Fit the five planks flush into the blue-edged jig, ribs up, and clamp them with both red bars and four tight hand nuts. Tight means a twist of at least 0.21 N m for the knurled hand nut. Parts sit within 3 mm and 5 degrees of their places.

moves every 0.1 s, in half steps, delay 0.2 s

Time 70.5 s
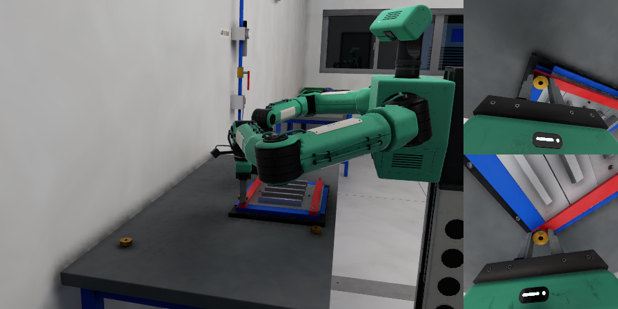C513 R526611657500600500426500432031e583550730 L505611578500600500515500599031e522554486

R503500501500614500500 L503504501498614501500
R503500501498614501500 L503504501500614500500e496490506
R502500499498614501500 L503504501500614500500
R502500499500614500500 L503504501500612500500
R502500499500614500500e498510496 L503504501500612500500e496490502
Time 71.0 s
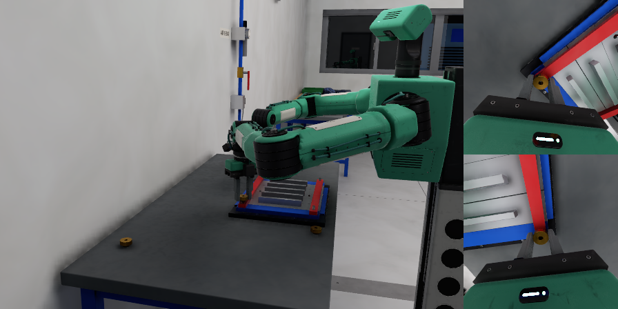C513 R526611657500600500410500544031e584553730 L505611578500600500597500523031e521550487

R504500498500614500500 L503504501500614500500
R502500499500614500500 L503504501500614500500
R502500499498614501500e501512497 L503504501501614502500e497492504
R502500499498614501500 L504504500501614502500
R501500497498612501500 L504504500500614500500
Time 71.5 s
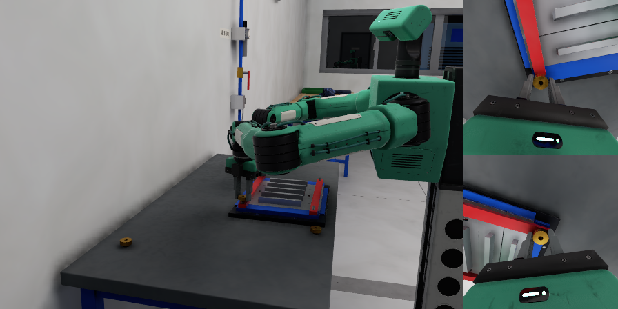C513 R526611657500600501498499600031e584556729 L505611578501600500567499426031e521547487

R501500497498612501500e501514497 L504502500500614500500
R501500497498614501500 L504502500500614500500
R501500497498614501500 L504502500500614500500e497490504
R499498498498614501500 L504502500500612500500
R499498498498614501500e501514497 L504502500500612500500
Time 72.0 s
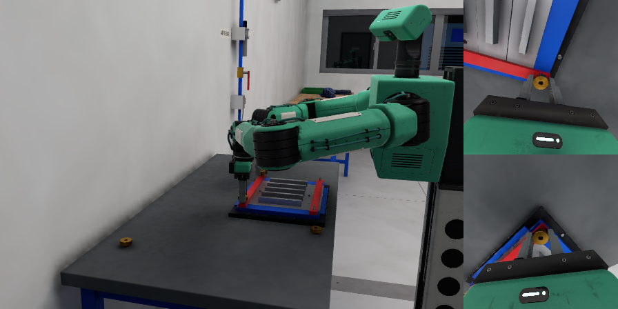C513 R526611657500600501588500548031e584560729 L505611578500600500466500406031e521545487

R500498500498606501500 L504502500500606500500
R500498500498566501500 L504502500500568500500
R500498500499522503500
hold
hold
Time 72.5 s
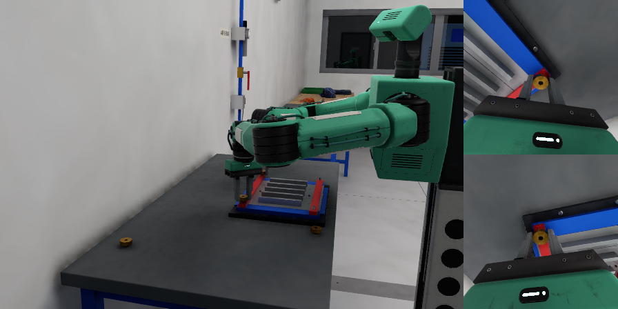C513 R526611657500600500595500469031e585563728 L505611578500600500408500460031e521544487

R500500500500452500515 L504502498500452500514e499500503
R500498500501402502509 L504502498500402500508
R500498500501384502500e497482504 L504502498500386500500
R503498501500384500500 L500498500500384500500
R504496500500384500500 L500494500500384500500
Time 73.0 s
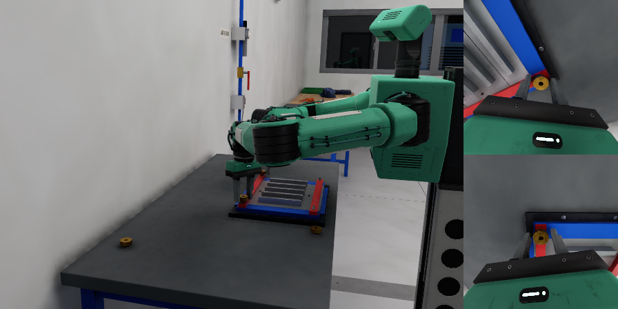C513 R526611657500600500600500503043e584562728 L505612578501600500428500431039e521544487

R504496500500384500500e496484502 L503496501500384500500e499504503
R503496501500384500500 L503496501500384500500
R503498501500384500500 L500496500500384500500
R503498501501384502500e496484500 L500496500500384500500
R502498499501384502500 L502498499500384500500
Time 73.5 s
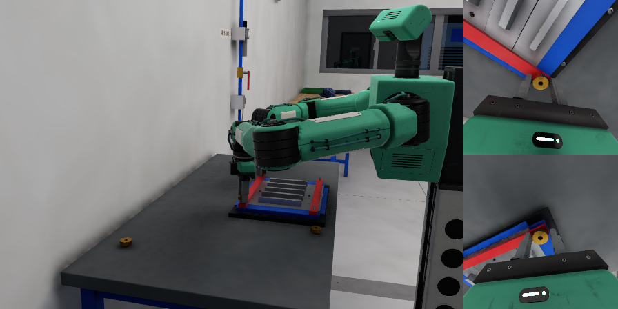C513 R526611657500600500541500591040e584557730 L505611578500600500530500404039e521546487

R502498499500384500500 L502498499500384500500e499504503
R502498499502384499500 L502500499500384500500
R503498501502386499500 L502498499500384500500
R502498499500386500500 L502498499500386500500
R502498499500384500500e498486501 L502498499500386500500e499510503
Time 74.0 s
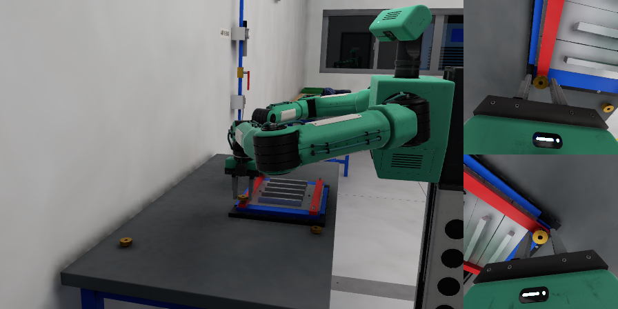C513 R526611657500600500429500570040e584553730 L505611578500600500600500495039e521550487

R503498501501384502500 L503500501500384500500
R502498499501384502500 L503500501502384499500
R502500499500384500500 L502498499502384499500e501508502
R502498499500384500500 L501498497500384500500
R502498499500384500500e495486498 L502498499500384500500
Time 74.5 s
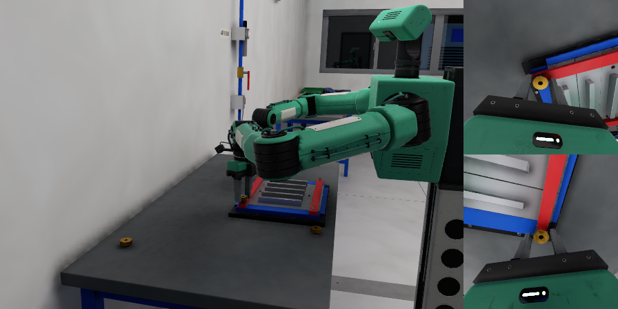C513 R526611657500600500405500467040e583550730 L505611578500600500549500587039e522552487

R502498499500384500500 L503498501500384500500
R502498499501386502500 L502498499500384500500
R503498501501386502500 L502500499500384500500e501510502
R503498501500384500500 L502498499500384500500
R502498499500384500500e494488496 L503498501500386500500
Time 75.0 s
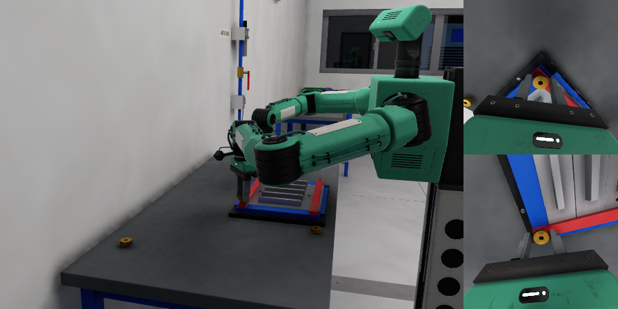C513 R526611657500600500476500403040e583548730 L505611578500600499453501588039e522555487

R502500499500400500477 L503500501500402500478
R502498499500484500500 L502498499501484502500
R503498501500572500500 L502498499501572502500e499490498
R503498501500610500500 L500498500500610500500
R501498502500618500500 L500498500500616500500
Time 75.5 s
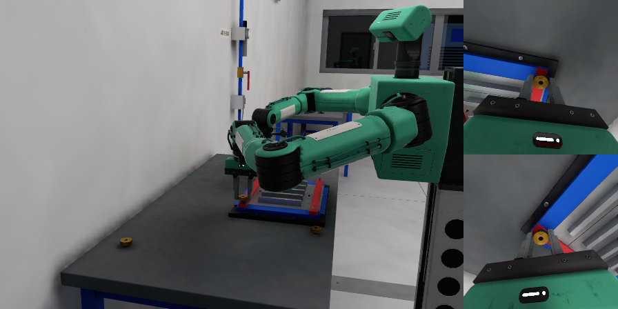C513 R526611657500600500551500414031e583546730 L505611578500600500405500530031e523558487

R501498502500618500500e500508500 L500498500501618502500e496484502
R501498502500618500500 L500498500501618502500
R501498502500620500500 L500498500500618500500
R502498504500620500500 L500498500501618502500e497490504
R502498504500618500500e499506498 L500498500501618502500
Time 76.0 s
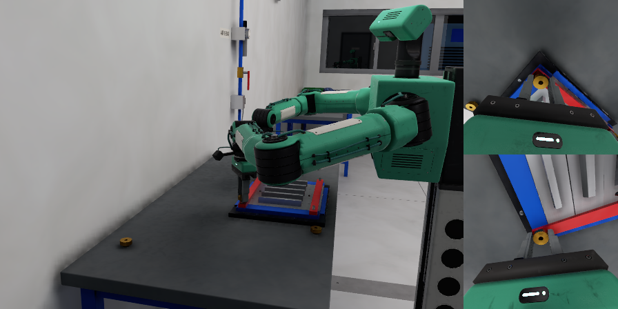C513 R526611657500600500439500421031e583549730 L505611578501600500493500600031e522554487

R502498504500618500500 L500498500499618503500
R502498504500618500500 L502498499499618503500e497488504
R504498505500620500500 L502498499500618500500
R504498505500620500500 L502498499498618501500
R504498505500618500500e501510497 L502498499498616501500e495490504
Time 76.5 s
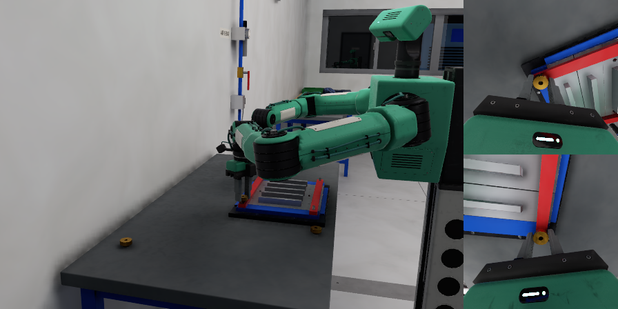C513 R526611657500600500402500521031e583552730 L505611578500600500587500549030e522551487

R504498503500618500500 L502498499500616500500
R504498503499618498500 L502498499501618502500e497488504
R504498503499618498500 L500498500501618502500
R504498503499620498500e498508496 L500498500499618503500
R504498503499620498500 L500498500499618503500
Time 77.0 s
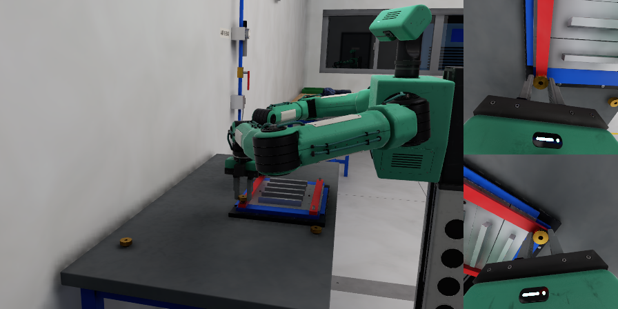C513 R526611657499600500466500594031e584555730 L505611578501600500588499452030e521548487

R504498503499618498500 L500498500501616502500e498490501
R504498503500618500500 L500498500501616502500
R504498503500618500500 L500498500501618502500
R504498503498618501500e504512498 L500498500501618502500e499490503
R504498503498618501500 L501498502501616502500
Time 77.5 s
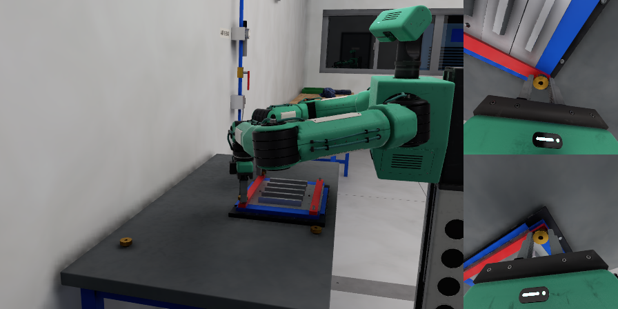C513 R526611657500600500570500571031e584558729 L505612578501600500495500400030e521546487

R504498503500618500500 L501498502501616502500
R504498503500604500515 L501498502501602502514
R504498503500520500509e500500500 L501498502500518500509e499496503
R503498501500430500500 L503498501500430500500
R502498499500390500500 L502498499500390500500
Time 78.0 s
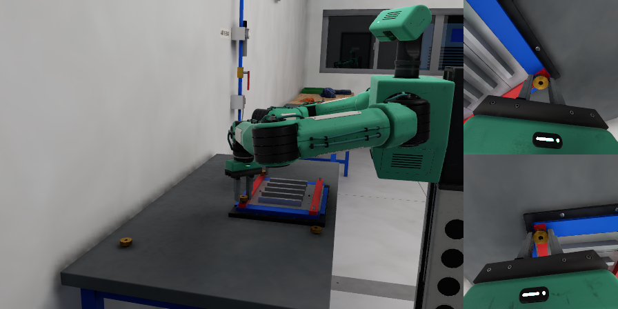C513 R526611657500600500596500472034e585563728 L505612578500600500410500457042e520544487

R502498499500384500500e497484504 L502500499500382500500
R502498499501382502500 L502498499501382502500
R502498499501382502500 L503498501501384502500e500504500
R502498499500382500500 L502498499500382500500
R502498499500382500500 L502498499500382500500
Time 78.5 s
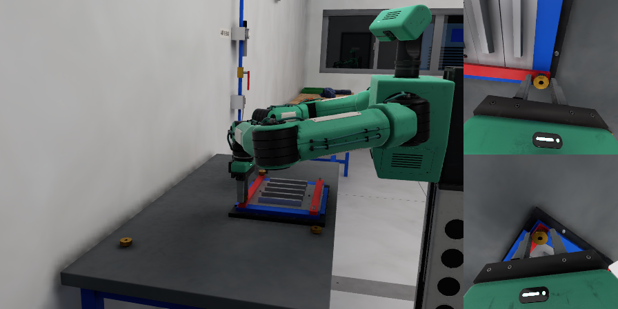C513 R526611658500600500580500559040e585559729 L505612578500600500480500402039e521546487

R502498499500384500500e496484502 L502498499500384500500
R503498501502384499500 L502498499500384500500
R503498501503382501500 L502498499500382500500e499506503
R502498499501382502500 L502500499500382500500
R502498499500384500500 L503498501500384500500
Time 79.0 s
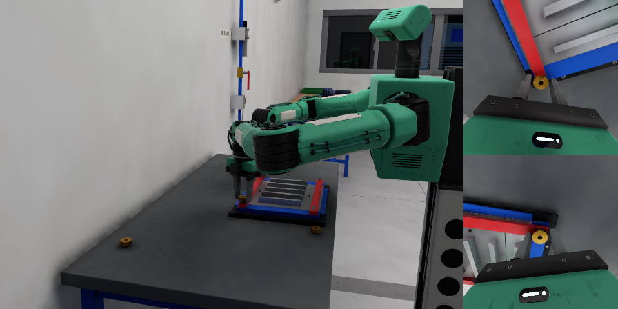C513 R526611658500600500470500595040e584554730 L505611578500600500586500449039e521548487

R502498499500384500500e495486498 L503498501500384500500e501510502
R502498499500382500500 L502498499500382500500
R502498499501382502500 L502498499500382500500
R502500499501384502500 L502500499502384499500e501510502
R503498501502384499500e496488500 L502498499500382500500
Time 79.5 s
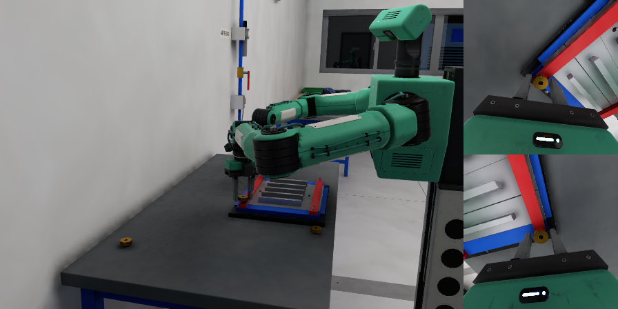C513 R526611657500600500403500525040e584552730 L505611578500600499589500546039e521551487

R503498501502382499500 L502498499500382500500
R502498499500382500500 L502498499500384500500
R502498499500384500500e498490501 L502498499500384500500
R502498499501384502500 L503498501501382502500
R502498499501382502500 L502498499501382502500e501508502
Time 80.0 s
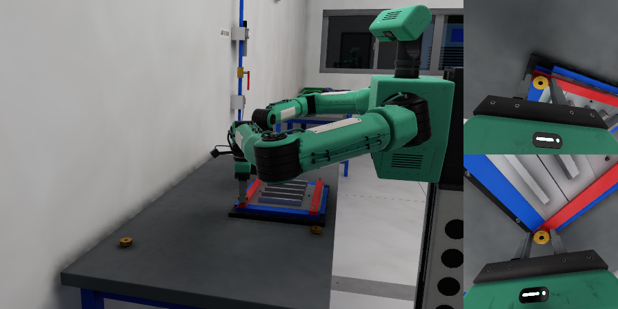C513 R526611657500600500435500424040e583549730 L505611578501600499498501600039e522554487

R502498499500382500500 L502498499500384500500
R502498499500382500500e498488501 L502500499500384500500
R502500499500392500500 L503500501502390499500
R502498499500434500500 L502498499502432499500
R502498499500476500500 L502498499500478500500
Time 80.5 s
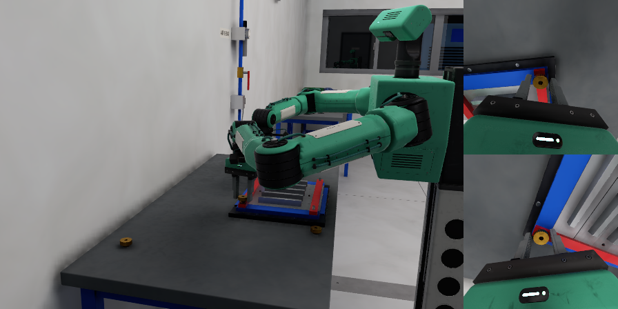C513 R526611657500600500550500413040e583546730 L505612578500600499405500532039e523558487

hold
R503498501
R503498501500510500478 L502498499500508500478
R502498499500552500500 L502498499500550500500
R502498499500594500500e499506498 L502500499501594502500e496484502
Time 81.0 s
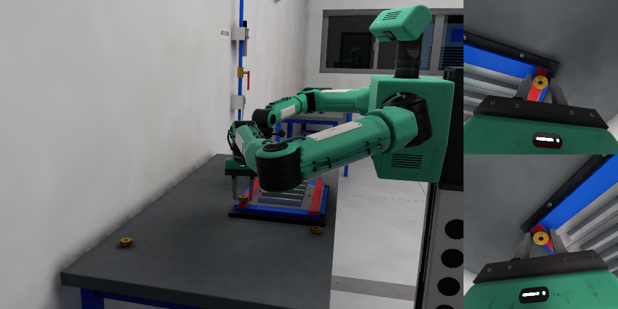C513 R526611658500600500566500424040e583546730 L505611578501600500401501513038e523558487

R500498500500614500500 L500500500501614502500
R500498500500618500500 L500500500498618501500
R501498502500618500500e499508498 L500498500498618501500
R501498502500616500500 L500498500501616502500
R499498503500618500500 L500500500500616500500e497488499
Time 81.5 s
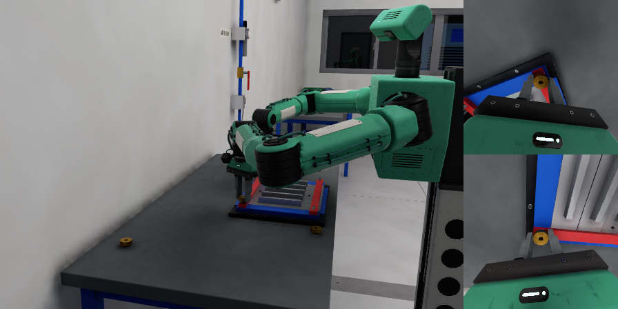C513 R526611657500600500490500401031e583548730 L505612578501600500442501581031e522556487

R500498504500618500500 L500500500500618500500
R500498504501618502500e503508501 L500498500501618502500e496486502
R502498504501618502500 L500498500501616502500
R503498505500618500500 L500498500500616500500
R503498505500618500500e502508499 L500498500500618500500e497488504
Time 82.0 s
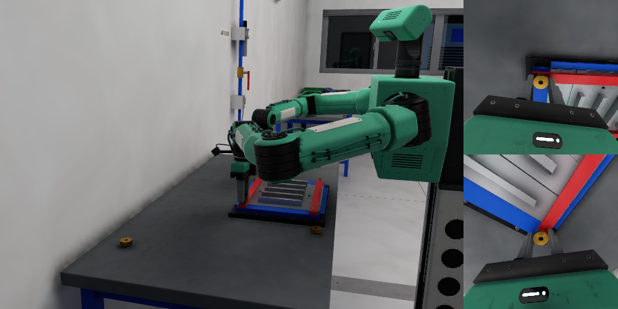C513 R526611657500600500406500466031e583550730 L505612578501600500548500588031e522552487

R504498505500618500500 L501498502501618502500
R504498505500616500500 L501498502501616502500
R504498505499616498500 L501498502501616502500e497490504
R506498504499618498500e499506498 L501498502501618502500
R506498504499618498500 L501498502501618502500
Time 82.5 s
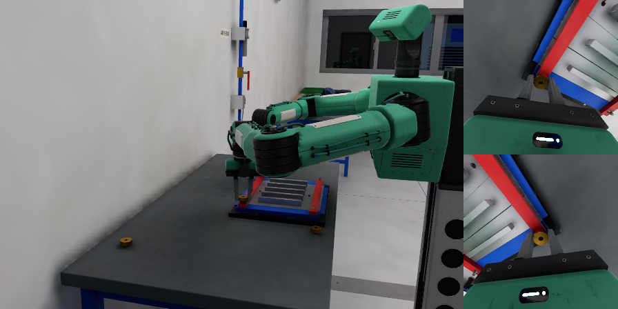C513 R526611657499600500429500570031e584554730 L505612578501600500600499495031e521550487

R506498504499618498500 L501498502501618502500
R505498502499618498500 L501498502501618502500e497490504
R505498502499616498500 L503500501501616502500
R505498502499616498500e501512497 L503500501501616502500
R505498502499618498500 L503500501501618502500
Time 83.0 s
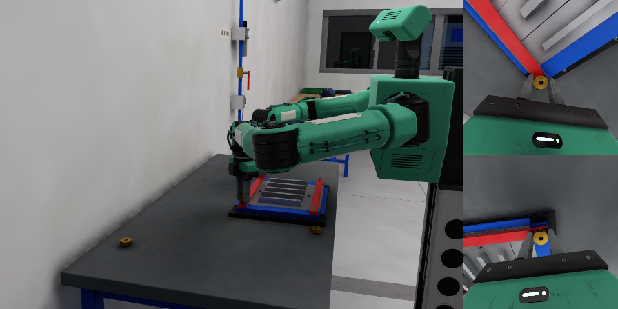C513 R526611657499600500533500594031e584557730 L505612578501600499539499408031e521547487

R504498500499618498500 L503500501500618500500
R504498500499618498500e500514496 L503500501500618500500e495492503
R504498500500618500500 L503500501500618500500
R504498500500600500514 L503500501500600500515
R504498500500516500509 L503500501500518500509
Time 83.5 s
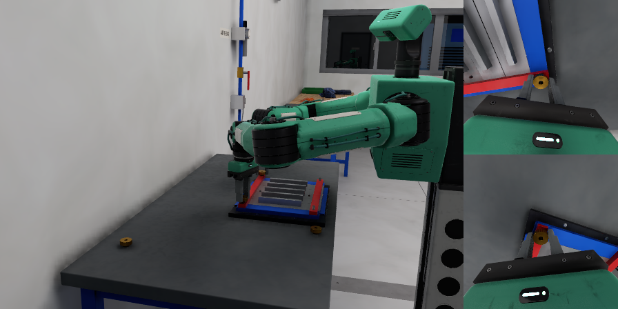C513 R526611657500600500599500511031e585561729 L505612578500600499434500425031e521544487

R502500499500430500500e496488500 L502498499500430500500e499502503
R502498499500390500500 L502498499500390500500
R502498499500382500500 L502498499500382500500
R502500499500382500500 L502498499500382500500e500508500
R502498499500382500500e494482501 L502498499500382500500
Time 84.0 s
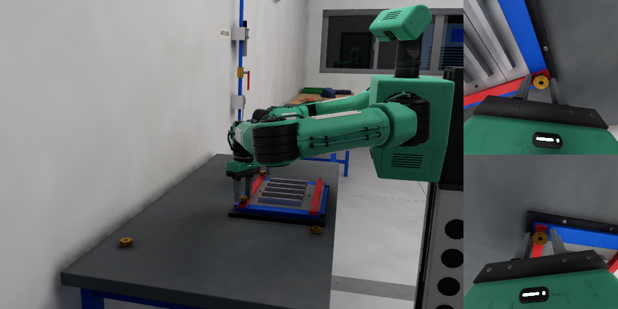C513 R526611657500600500598500519040e585560729 L505612578500600499439500421040e520544487

R502496499501382502500 L502498499500382500500
R502498499501384502500 L502498499500382500500
R503498501502384499500 L502498499500384500500
R503498501502382499500e496484500 L502498499500384500500e499506503
R502498499500382500500 L502498499500382500500
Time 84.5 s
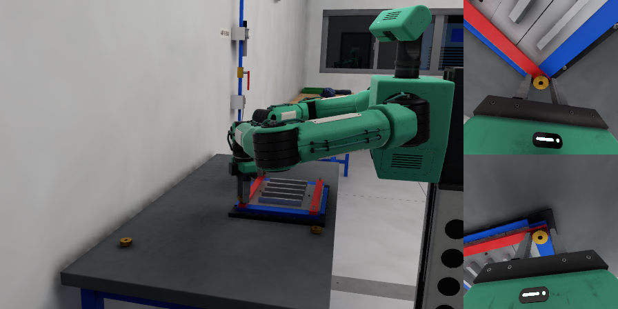C513 R526611657499600500526500597040e584557730 L505612578501600500546500411040e521547487

R502498499500384500500 L502498499500382500500
R502500499500384500500 L502498499500384500500
R502498499501382502500e496486500 L502498499500384500500e500508504
R502498499501382502500 L503498501500382500500
R503498501500384500500 L503498501500382500500
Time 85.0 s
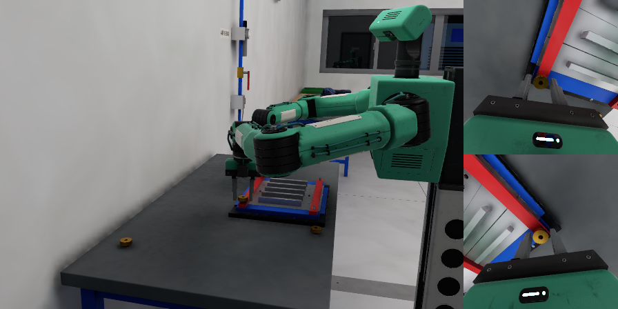C513 R526611657500600500424500565040e584554730 L505612578500600500600500502040e521550486

R503498501500384500500e496488500 L502500499500384500500e502510504
R502498499501382502500 L502500499500384500500
R502498499501382502500 L502498499500382500500
R502498499500384500500 L502498499500382500500e501512502
R502498499500384500500 L502498499502384499500
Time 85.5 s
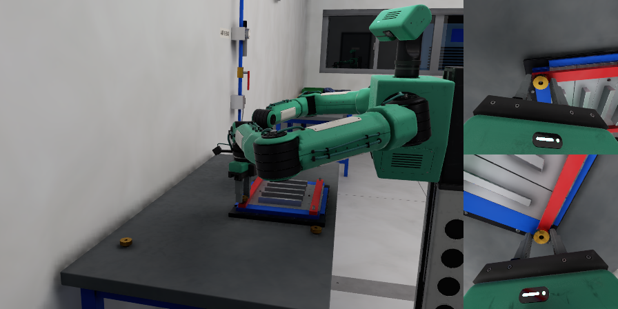C513 R526611657500600500414500449040e583550730 L505612578500600500531500595040e522553487

R502498499501382502500e494488496 L503498501502384499500
R502498499501382502500 L502498499500382500500
R500498500500382500500 L502498499500382500500e500508504
R503500501500384500500 L502500499500382500500
R503498501500400500478 L500498500500400500477
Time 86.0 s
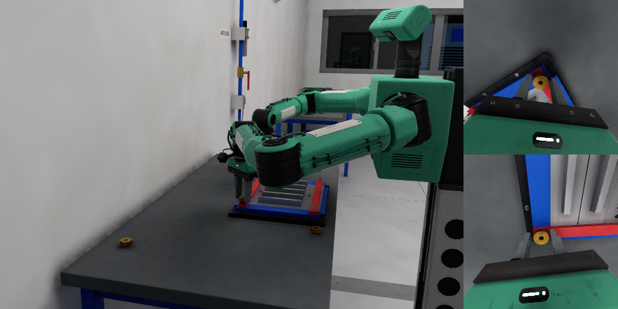C513 R526611657500600500508500400040e583547730 L505612578501600500427501569040e523557487

R502498499500482500500e497494499 L503498501500482500500
R502498499500570500500 L500498500501570502500
R500498500500610500500 L500498500501612502500e496484502
R500498500500620500500 L500498500501618502500
R501498502500620500500 L502498499501618502500
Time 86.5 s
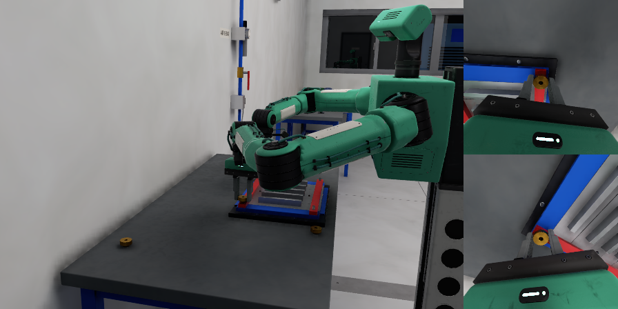C513 R526611657500600500524500403031e583547730 L505612578501600500418501557031e523556487

R499498503500618500500 L502498499499618503500e496486502
R499498503500618500500 L503498501499616503500
R500498504501620502500e499506498 L503498501500616500500
R500498504500620500500 L502498499500618500500
R503498505500618500500 L502498499500618500500e496484502
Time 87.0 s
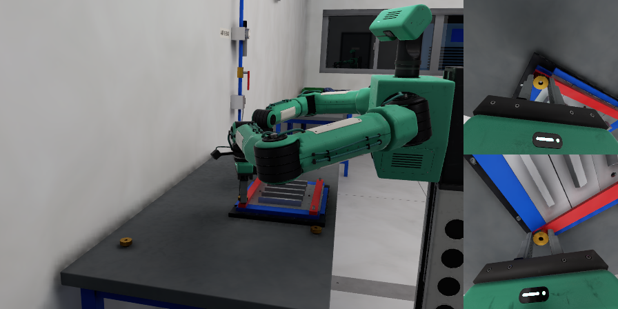C513 R526611657500600500431500428031e583550730 L505612578500600500504500600031e522553487

R503498505500618500500 L502498499498616501500
R503498505502620499500e499508498 L502498499498616501500
R503498505502620499500 L502498499498618501500
R504498505502618499500 L502498499499618503500
R505498506499618498500e502510499 L502498499501618502500e498490505
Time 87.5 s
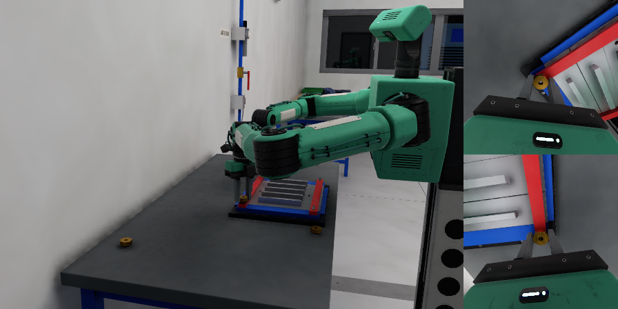C513 R526611657499600499405500532031e583552730 L505612578501600500592499539031e521550487

R506498504499620498500e502508499 L502498499501618502500
R506498504499620498500 L500498500499616503500
R508498503499618498500 L500498500499616503500
R508498503499618498500 L500498500501618502500
R507498501499618498500e501512497 L500498500501618502500e495490504
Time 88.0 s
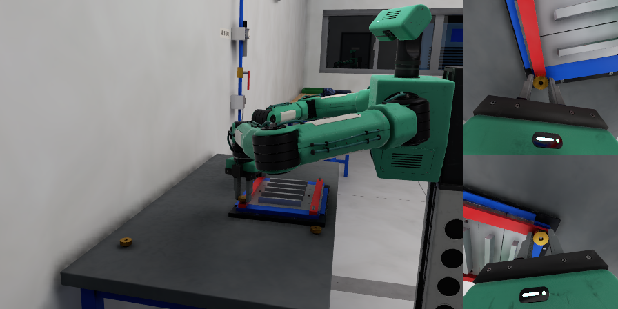C513 R525611657499600500499500600031e584556730 L505612578501600500567499426031e521547487

R507498501499618498500 L503498501499618503500
R506498499497618499500 L503498501501616502500
R506498499497618499500e504514498 L503498501500618500500e495490503
R506498499497618499500 L503498501500618500500
R504498500498618501500 L503498501500616500500
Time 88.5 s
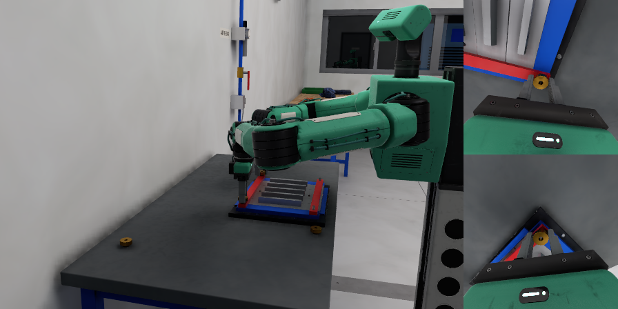C513 R526611658500600501584500554031e584559729 L505612578500600500473500404030e521546487

R504498498500610500500e500514496 L503498501500608500500e497492504
R504498498500570500500 L503498501500568500500
L503498501500524500500
hold
hold
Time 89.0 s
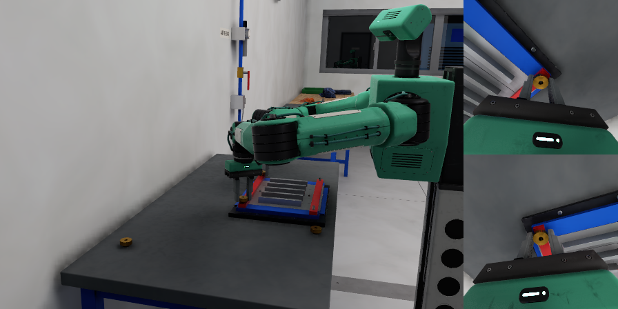C513 R526611658500600500592500462031e585562729 L505612578500600500406500467030e520543487

R502498499500450500514 L503498501500450500514
R502498499500400500508 L503498501500400500509
R502498499500384500500 L502498499500382500500
R502498499500384500500e495482503 L502498499500382500500e501506502
R502498499500382500500 L502498499500384500500
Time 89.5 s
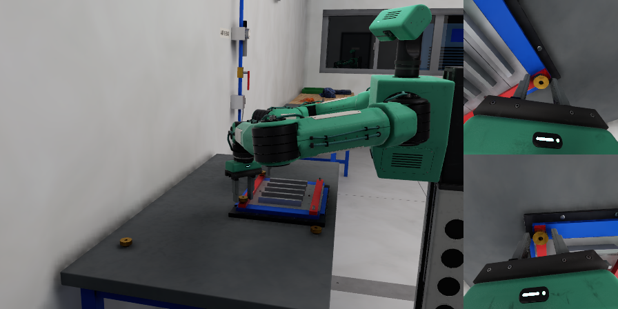C513 R526611657500600500600500508039e585561729 L505612578501600500431500428039e521545487

R503498501500382500500 L502498499500384500500
R502498499500382500500e496484502 L502500499500382500500e499508503
R502498499500384500500 L502498499500382500500
R502496499501384502500 L502498499500382500500
R502498499500382500500 L502498499500382500500
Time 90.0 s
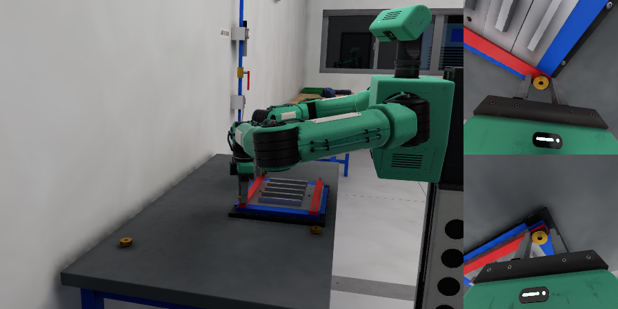C513 R526612657500600500546500589039e584557730 L505612578500600500524500403039e521546487

R502498499500382500500e496486500 L502498499500384500500e499506503
R502498499500384500500 L502498499500384500500
R503498501501384502500 L502498499500382500500
R503498501501382502500e498488501 L502498499500382500500
R503498501501382502500 L502500499500384500500
